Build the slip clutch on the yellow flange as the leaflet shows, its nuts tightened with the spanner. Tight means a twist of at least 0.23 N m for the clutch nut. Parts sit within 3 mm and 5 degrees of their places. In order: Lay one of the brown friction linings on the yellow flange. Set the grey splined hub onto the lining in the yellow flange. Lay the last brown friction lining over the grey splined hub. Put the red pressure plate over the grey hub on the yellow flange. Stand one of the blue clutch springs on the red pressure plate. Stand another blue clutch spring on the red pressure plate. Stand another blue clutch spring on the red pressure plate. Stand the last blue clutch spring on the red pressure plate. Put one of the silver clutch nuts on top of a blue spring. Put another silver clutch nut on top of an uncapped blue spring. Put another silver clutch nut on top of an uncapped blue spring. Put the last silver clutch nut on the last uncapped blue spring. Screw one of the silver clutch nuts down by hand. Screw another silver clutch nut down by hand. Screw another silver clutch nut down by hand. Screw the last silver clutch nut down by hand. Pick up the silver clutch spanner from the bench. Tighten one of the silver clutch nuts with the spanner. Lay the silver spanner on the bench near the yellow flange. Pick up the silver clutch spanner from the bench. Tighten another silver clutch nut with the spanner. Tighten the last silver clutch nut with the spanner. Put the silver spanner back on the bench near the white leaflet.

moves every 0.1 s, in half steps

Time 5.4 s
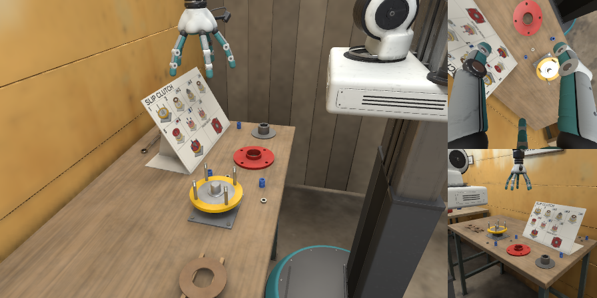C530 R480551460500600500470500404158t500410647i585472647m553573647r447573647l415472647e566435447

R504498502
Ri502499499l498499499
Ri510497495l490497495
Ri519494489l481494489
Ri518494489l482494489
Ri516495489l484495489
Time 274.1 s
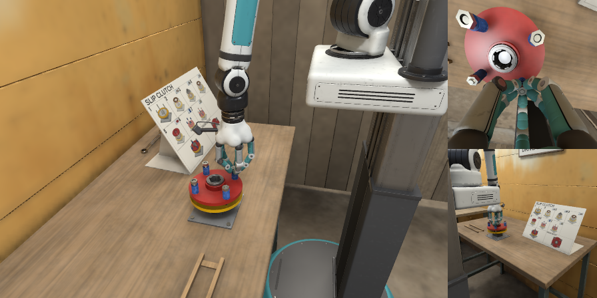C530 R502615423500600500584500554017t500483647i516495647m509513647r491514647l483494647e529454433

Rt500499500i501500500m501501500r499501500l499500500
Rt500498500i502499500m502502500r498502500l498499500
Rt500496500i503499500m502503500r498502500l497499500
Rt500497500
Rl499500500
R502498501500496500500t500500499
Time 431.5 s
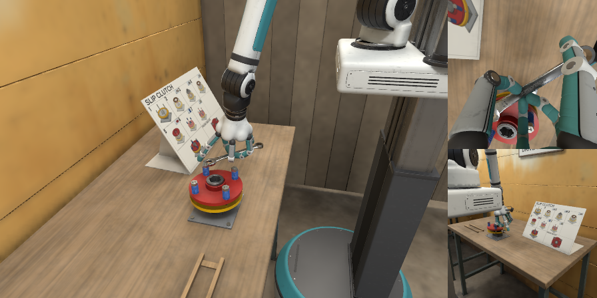C530 R500618442491598517549519415013t500484634i594469643m508512633r493512633l406469643e546464448

R511496508
R511494508
R508490507
R508488507502498501500
R506484506i501500499l499500499
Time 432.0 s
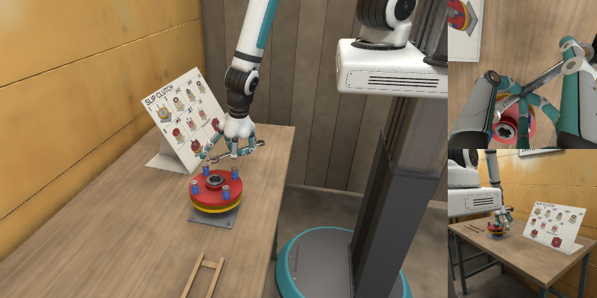C530 R502616444490598517549520415013t500484634i594469643m509512633r494512632l406469643e548462449

R505482503
R512478504500494500500
R520478504500484500500
R535482503500474500500
R548490503500468500500
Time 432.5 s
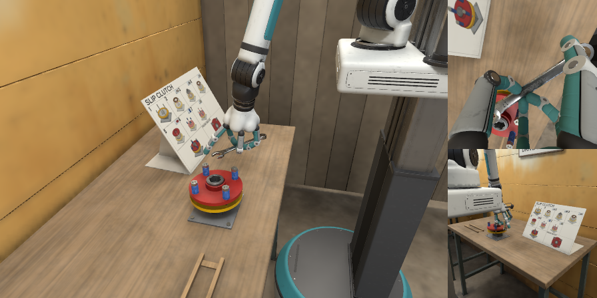C530 R507612445488598516559520422013t500484634i595469642m509511633r494512632l405469642e552457450

R552498505500466500500
R549504506500466500500
R538510505498472499500
R528516504498480499500
R515518501
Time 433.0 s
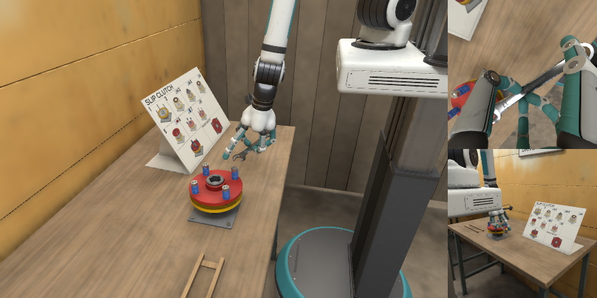C530 R517614445485598512578519441013t500484634i595469642m509511633r494512632l405469642e554455450

R505516498
R499512497
R496508498
Rr502498498
R502498501
